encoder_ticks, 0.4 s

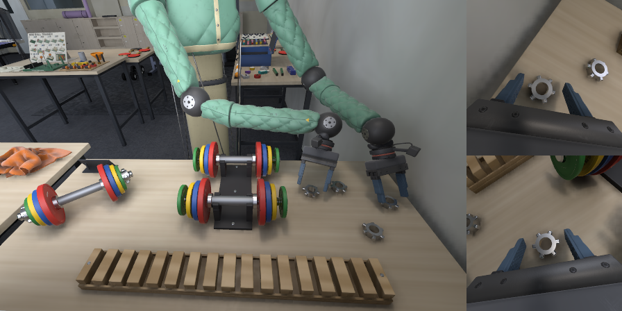R joints 33 -12 -58 64 -18 -96 95, 768 223 843, 48 -42 -77, -66 -75 0, 74. L joints 18 30 -17 82 24 -53 13, 887 433 843, 64 0 -77, 0 -100 0, 74. Torso joints 911. Base. Camera 1212 -159 1365, -78 19 -59, 26 96 -3
2423,1915,1391,2771,1839,961,3130,74,2252,2389,1851,2984,2323,1449,2201,74,911,0,0,2048

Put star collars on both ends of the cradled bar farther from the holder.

2428,1910,1378,2733,1851,980,3159,74,2260,2404,1827,2948,2397,1495,2116,74,911,0,0,2048
